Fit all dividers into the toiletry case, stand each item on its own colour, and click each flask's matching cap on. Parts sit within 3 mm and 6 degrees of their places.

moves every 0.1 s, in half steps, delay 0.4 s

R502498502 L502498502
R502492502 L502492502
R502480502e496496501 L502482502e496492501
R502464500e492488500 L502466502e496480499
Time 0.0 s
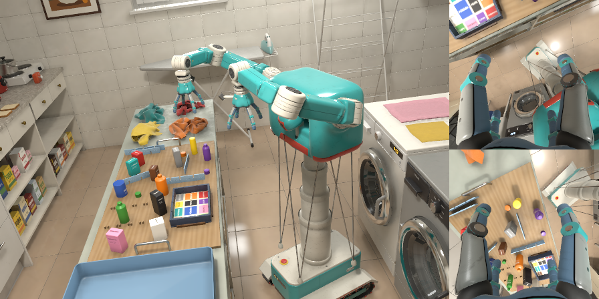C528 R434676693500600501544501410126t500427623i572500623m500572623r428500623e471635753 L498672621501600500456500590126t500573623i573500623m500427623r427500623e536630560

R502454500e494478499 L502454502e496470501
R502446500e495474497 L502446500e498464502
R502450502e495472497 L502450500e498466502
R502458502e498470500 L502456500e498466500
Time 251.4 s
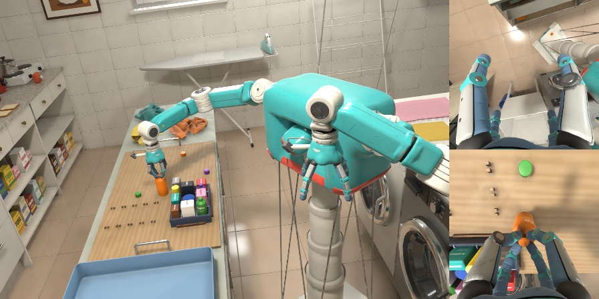C528 R400720616500600501569499573014t500487623i514500623m500514623r487500623e456658661 L542644454500600501445499584126t500573623i573500623m500427623r427500623e601622426

R502440500
R508412498
R519396494
R536398488
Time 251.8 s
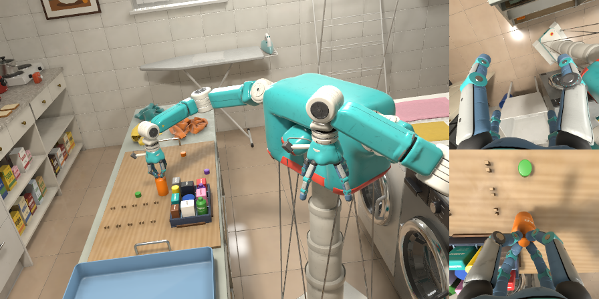C528 R400718616500600501569499573013t500487623i513500623m500513623r487500623e456657661 L542644454500600501445500584126t500573623i573500623m500427623r427500623e601623426

R555410480500498500500e508466517
R577440470
R593470465500498498500
R595490465502498498500
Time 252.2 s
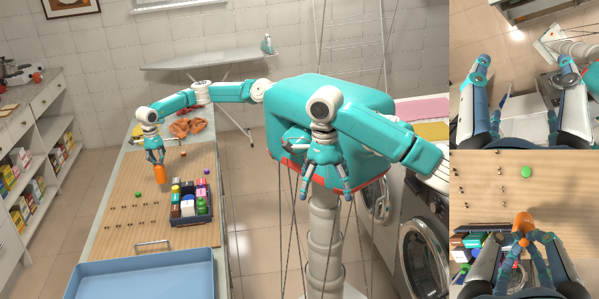C528 R404698615500600501569500573013t500487623i513500623m500513623r487500623e457647664 L542643454500600501445500584126t500573623i573500623m500427623r427500623e600622426

R585500467
R562508476500498500500
R540510485
R519506494
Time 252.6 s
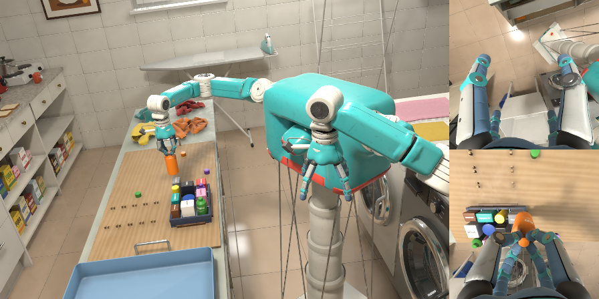C528 R422690607500600501567499574012t500487623i513500623m500513623r487500623e460643668 L542643454500600501445500584126t500573623i573500623m500427623r427500623e601622426

R506502499
R502498500500500498500
hold
R500500502
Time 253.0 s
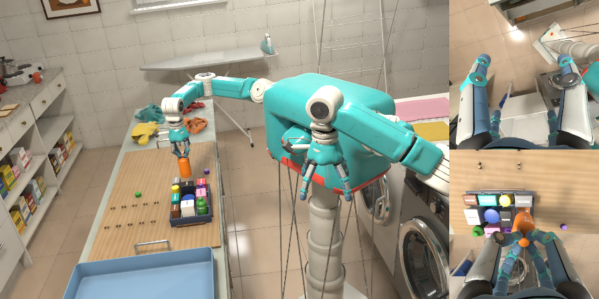C528 R432692604499600502567499574012t500487623i513500623m500513623r487500623e461644669 L542643454500600501445499584126t500573623i573500623m500427623r427500623e601622426

R500518502
R500538500
R502554500
R502560502
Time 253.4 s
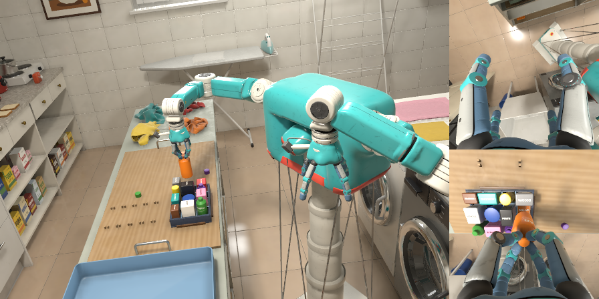C528 R432692604500600501567499574012t500487623i513500623m500513623r487500623e461644669 L542643454500600501445499584126t500573623i573500623m500427623r427500623e601622426

R502554502
R502538500
R502518500
hold
